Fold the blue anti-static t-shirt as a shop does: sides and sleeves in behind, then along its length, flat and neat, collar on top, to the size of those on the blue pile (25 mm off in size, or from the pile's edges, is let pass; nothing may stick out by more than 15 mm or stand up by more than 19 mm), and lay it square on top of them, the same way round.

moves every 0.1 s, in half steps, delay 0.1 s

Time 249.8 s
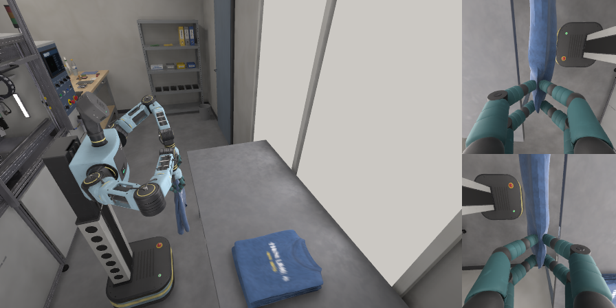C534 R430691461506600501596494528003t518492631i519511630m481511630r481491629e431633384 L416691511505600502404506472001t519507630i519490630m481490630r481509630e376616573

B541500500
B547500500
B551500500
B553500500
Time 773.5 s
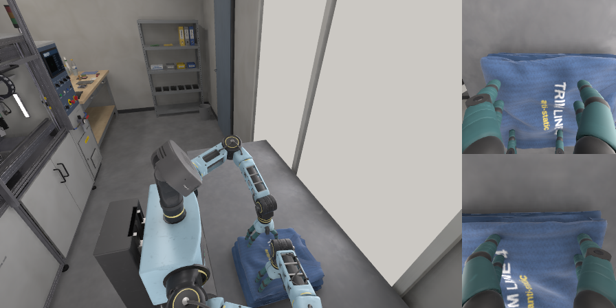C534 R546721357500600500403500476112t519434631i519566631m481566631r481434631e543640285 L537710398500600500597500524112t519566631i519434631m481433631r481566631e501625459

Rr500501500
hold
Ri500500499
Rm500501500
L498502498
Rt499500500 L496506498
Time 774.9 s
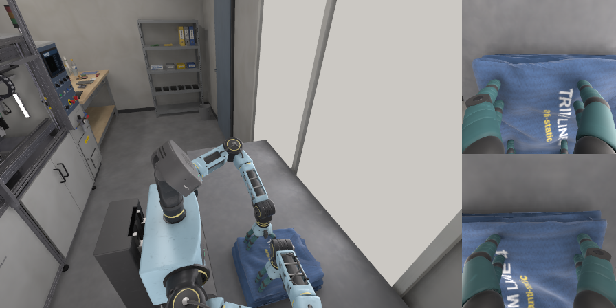C534 R546721357500600500403500476112t519434631i519566631m481566631r481434631e543640285 L536716398501600500597499524112t519566631i519434631m481433631r481566631e502627458

L494520500
Rt500500501 L496516500
L496512500m500501500
L496506500500500498500
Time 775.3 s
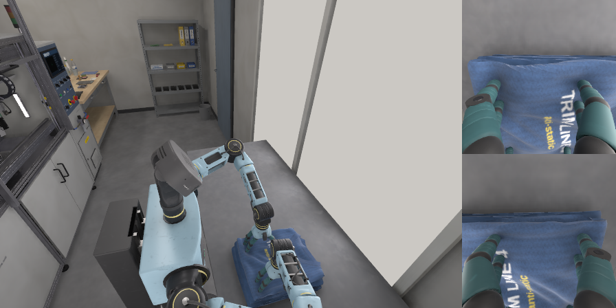C534 R546721357500600500403500476112t519434631i519566631m481566631r481434631e543640285 L536720398501600500597499524112t519566631i519434631m481433631r481566631e503628457

hold
Ri500500499 L498502498
Rr500499500
hold
L498498500t499500499
L498492500
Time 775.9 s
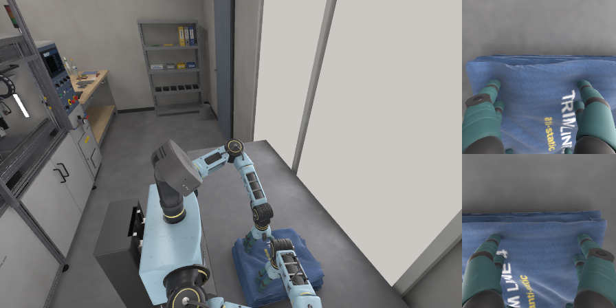C534 R546721357500600500403500476112t519434631i519566631m481566631r481433631e543640285 L535720398501600500597499524112t519566631i519434631m481434631r481566631e503629457

Rr500501500 L498484500
L500478500
Ri500500501 L502474500
L502472500t501500501
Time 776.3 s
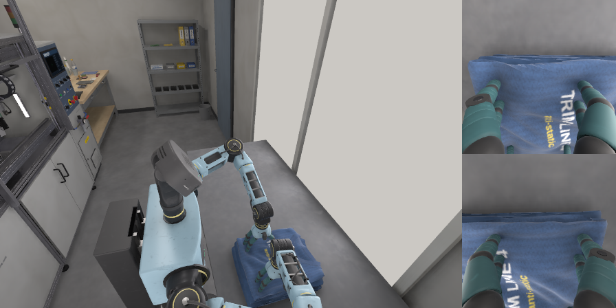C534 R546721357500600500403500476112t519434631i519566630m481566631r481434631e543640285 L535718399502600500597498524112t518566630i519434631m481434631r481566631e502628458

L504472500
L512472503
L518472505
L526478507
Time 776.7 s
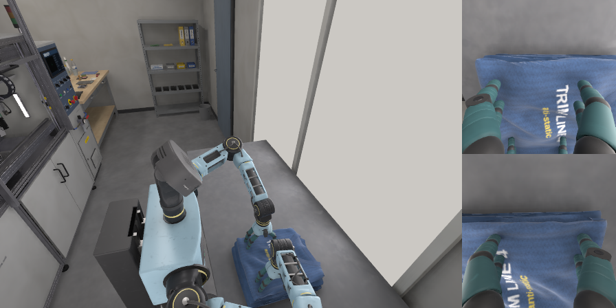C534 R546721357500600500403500476112t519434631i519566631m481566631r481434631e543640285 L537713399502600500597498524112t519566631i519434631m481434631r481566631e501626459

Rt500500499 L532484506
L536496508
L536506508
Ri500500499 L532514508
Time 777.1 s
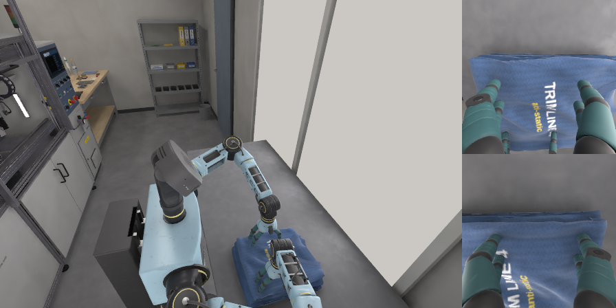C534 R546721357500600500403500476112t519434631i519566631m481566631r481434631e543640285 L542711400501600500597499524112t519566631i519434631m481434631r481566631e502625458

L524520507
L514524503
Rt499501501 L506526502
L498526500
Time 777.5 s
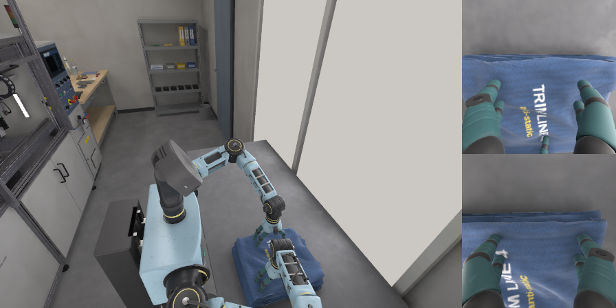C534 R546721357500600500403500476112t519434630i519566631m481566631r481434631e543640285 L547714401501600500597499524112t519566631i519434631m481434631r481566631e503628457

L494526500
L492526498
L494522498
Rt501500500i500500501 L494516498
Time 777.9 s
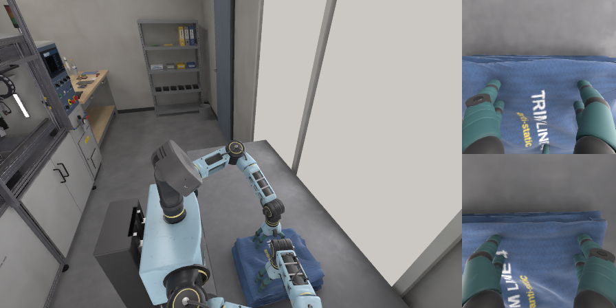C534 R546721357500600500403500476112t518434631i519566630m481566631r481434631e543640285 L547719401501600500597499524112t519566631i519434631m481434631r481566631e504630456

hold
hold
L498502500i500501500
Lt499499500m500499500
hold
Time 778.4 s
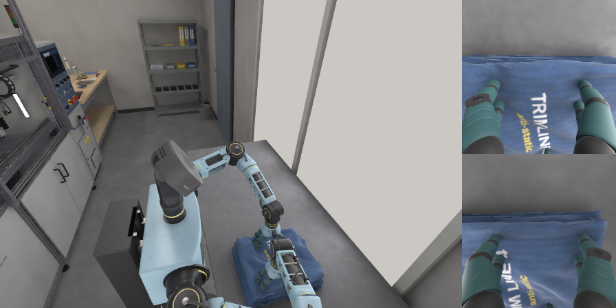C534 R546721357500600500403500476112t519434631i519566631m481566631r481434631e543640285 L547720401501600500597499524112t519566631i519433631m481434631r481566631e505631456

Li500502501
hold
R498496500 L496496500
R498488498500500498500 L496488500e498488500
R498478498 L496478498i500503501m500501500
R496470498502500496500i500501499 L496468498500500498500t501500500
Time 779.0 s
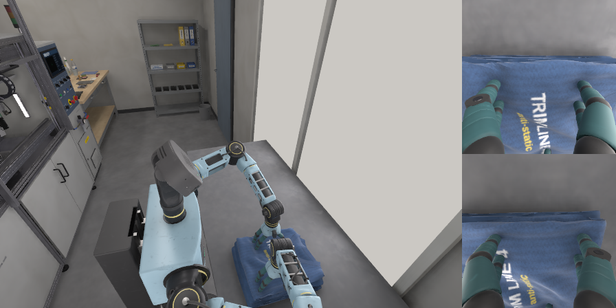C534 R546720357500600500403500476112t519434631i519566631m481566631r481434631e543640285 L547719401501600500597499524112t518566631i519434631m481434631r481566631e504631456

R494464500502500496500 L494460498500500496500
R494460500502500494500i500500499 L490458498502500496500i500499500
R492458498502500494500 L486456499502500496500
R492458498502500494500 L480458495502500496500
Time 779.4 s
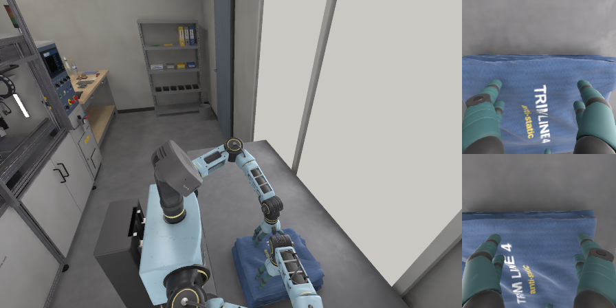C534 R545713357503600501403504476112t519434631i519566631m481566631r481434631e543637283 L546713401503600501597497524112t519566631i519435631m481435631r481566631e503627457

R490458498 L476458495502500494500
R490460498500500496500i500500501 L472462493502500494500
R490464498500500494500 L472468493
R490470498 L472474493502500496500
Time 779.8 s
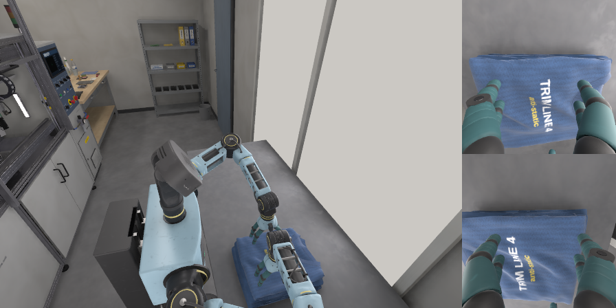C534 R544706357506600502403507476112t519434631i519566631m481566631r481434631e542634282 L542706400507600502597493524112t519566631i519434631m481435631r481566631e500622459

R492476498 L476480495
R494486498500500498500
hold
hold
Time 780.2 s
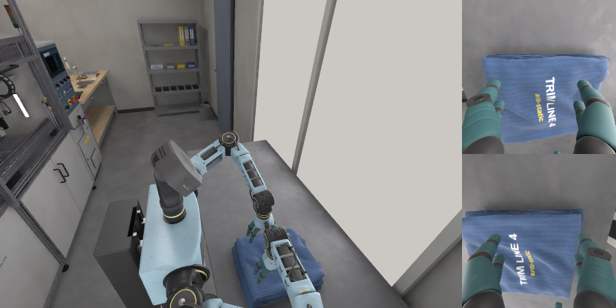C534 R543702357509600502403509476112t519434631i519566631m481566631r481434631e541632281 L538703400509600502597491524112t519566631i519434631m481435631r481566631e498620460

hold
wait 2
R498500502
hold
hold
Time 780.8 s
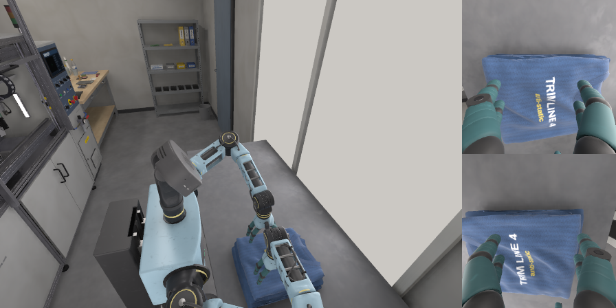C534 R543703357509600502403509476112t519434631i519566631m481566631r481434631e542632281 L538703400508600502597491524112t519566631i519434631m481435631r481566631e498620460

hold
R496506498502500498500 L492506498500500498500
R496514498 L486512497500500496500
R496520498502500496500 L478520495
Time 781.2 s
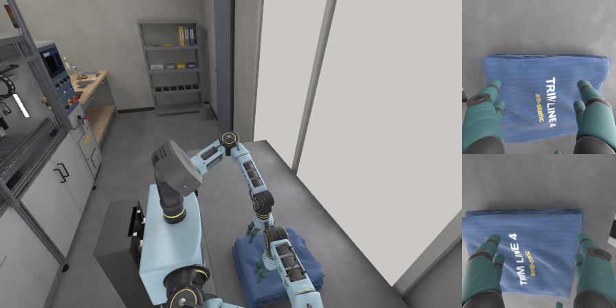C534 R543703357509600502403509476112t519434631i519566631m481566631r481434631e542632281 L538703400509600502597491524112t519566631i519434631m481435631r481566631e498620460

R494524500502500494500e502506502 L476524495502500494500
R494526500502500492500e502504506 L474528495502500494500
R494528498502500494500e502508504 L472528495502500492500
R496524498502500494500e502506502 L474526495
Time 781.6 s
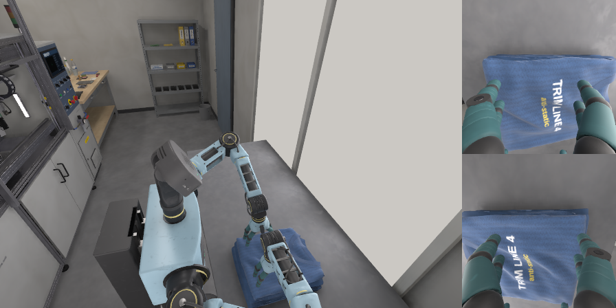C534 R543708357513599503404513476112t519434631i519566631m481566631r481434631e542633282 L534708399512599503596487524112t519566631i519434631m481435631r481566631e498621460

R496522498 L478520495502500496500
L486512495
R498506500500500498500 L492506498500500498500
hold
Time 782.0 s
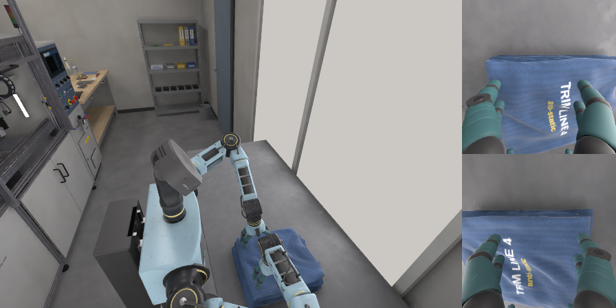C534 R542711357515599504404515477112t519434631i519566631m481566631r481434631e542634282 L531711398515599504596485524112t519566631i519434631m481435631r481566631e499622460

hold
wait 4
L500500500
hold
hold
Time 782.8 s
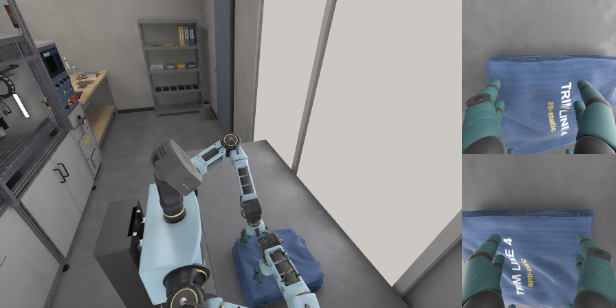C534 R542711357515599503404516476112t519434631i519566631m481566631r481434631e542634283 L531711398515599503596484524112t519566631i519434631m481435631r481566631e499622460

hold
R496506498 L496504498
R496512498 L496510498
R496518498 L496518498
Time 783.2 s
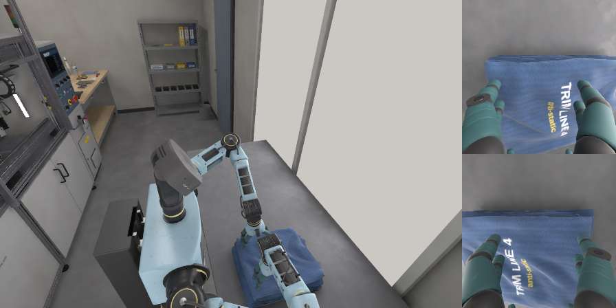C534 R542712357515599503404516477112t519434631i519566631m481566631r481434631e542634283 L531712398515599503596484524112t519566631i519434631m481435631r481566631e499622460

R496522498 L496522500
R496524498 L494524498
R496524500 L492522498e507506490
R496522500 L494520498e506504494
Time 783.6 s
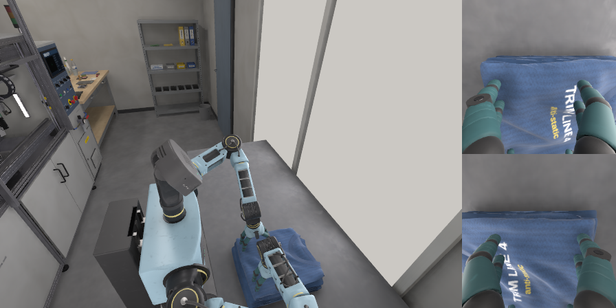C534 R542716357515599503404515476112t519434631i519566631m481566631r481434631e542636283 L531716398515599503596485524112t519566631i519434631m481435631r481566631e500624460

R496518498 L494516498
R494512498 L494510498m500499500
R492506498 L494506498
R490502498 L492502498
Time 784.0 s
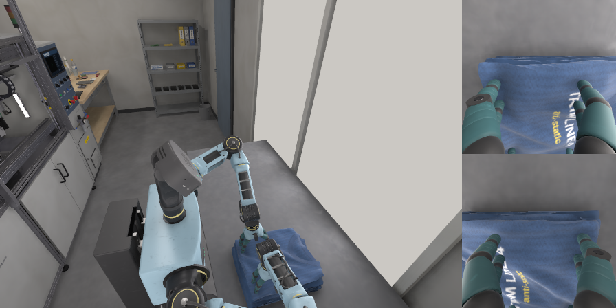C534 R541719356515599503404515476112t519434631i519566631m481566631r481434631e543638283 L530718398515599503596485524112t519566631i519434631m481434631r481566631e501625459

R488502497i500500499 L492502498
R488502497m500501500 L490502498
R486502497 L490502498
R488502497i500502499 L490500498
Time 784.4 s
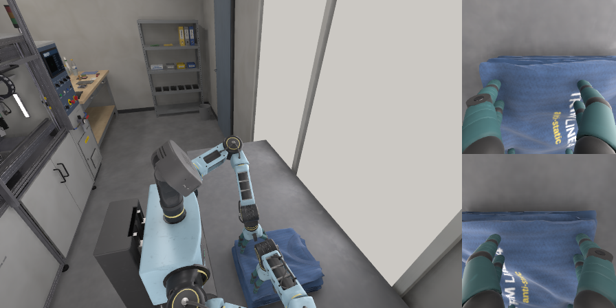C534 R540719356515599503404515477112t519434631i519564631m481565631r481434631e543639283 L529719398515599503596485524112t519566631i519434631m481434631r481566631e501625459

R488502497i500503499 L492500498
L494500498i500500499
hold
Ri500502500m500502499 Li500499499
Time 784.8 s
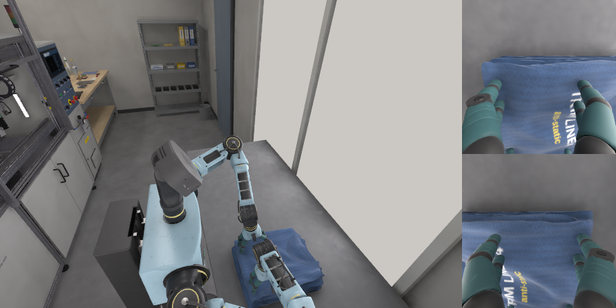C534 R539719356515599503404515477112t519434631i519566631m481565632r481434631e543639283 L528718397515599503596485524112t519566631i519435631m481435632r481566631e501625459

Ri500502500 Li500498499m500498499
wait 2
Li500498500
hold
Lm500498499
Lm500497499
R496498500
R496492500i500500499 L496492500
R496482500 L494482500m500498499
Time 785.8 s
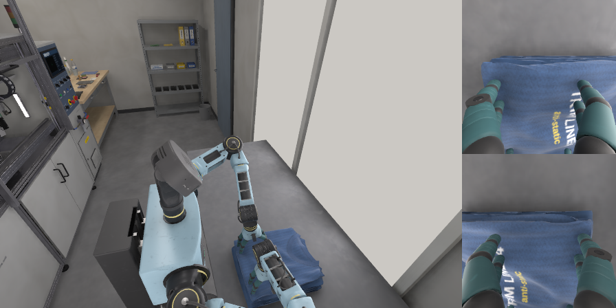C534 R538719356515599503404515477112t519434631i519567631m481566631r481434631e543639283 L528718397515599503596485524112t519566631i519434631m481434631r481566631e501625459

R496472500i500500499 L496472498
R496464498i500500501 L496464498m500500499
R498460498500500500500i500500501m500499500 L498460500i500501500m500501500
R500456500500500502500 L500458500500500502500m500502501
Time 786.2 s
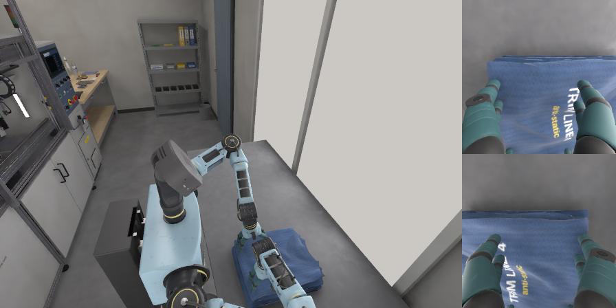C534 R538715356515599503404515476112t519434631i519567630m481567631r481434631e542637282 L527714397515599503596484524112t519566631i519433631m481432630r481566631e500623459

R504456502500500504500 L504458500500500504500m500501501
R506456502498500504500e498474494 L508458502500500506500
R510460502498500504500 L512460503498500506500
R510462504498500504500 L514462503
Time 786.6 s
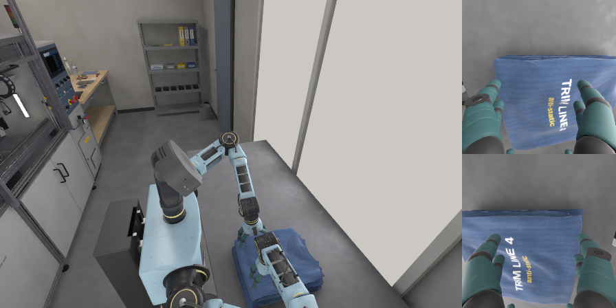C534 R539707356513599503404514476112t519434631i519567631m481566631r481434631e542633281 L528707397513599503596486524112t519566631i519434631m481434631r481566631e498620461

R510466504498500504500 L514466503498500504500
R510472504498500504500 L512472503
R506480502 L508482502
L502492500
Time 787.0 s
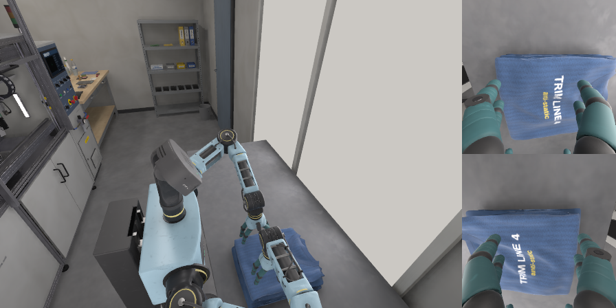C534 R541701356511599502403511476112t519434631i519567631m481566631r481434631e541630281 L531701398511599502596489524112t519566631i519434631m481434631r481566631e496618462

hold
hold
R510500502 L510500504500500502500
R524500505500500502500 L524500507
